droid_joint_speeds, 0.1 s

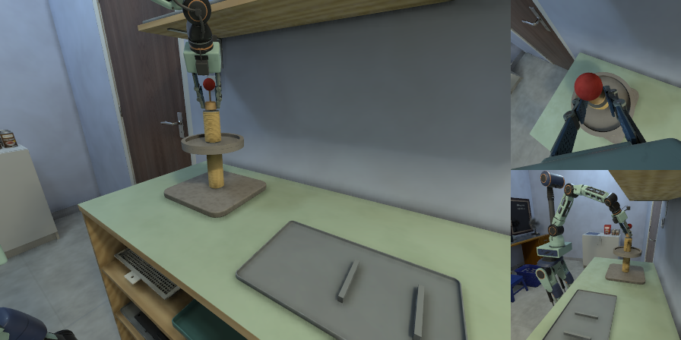R joints 6 25 -14 83 42 59 -75, 657 -38 1179, 44 37 -82, 64 -77 -1, 38. Torso joints 394. Base. Camera 96 -641 1232, 75 56 -35, 59 -80 -1

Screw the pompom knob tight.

[-0.85, -0.36, -0.45, 0.54, -0.69, -0.98, 2.00, 0.78, 0.000, 0.000, 0.000, 0.00]
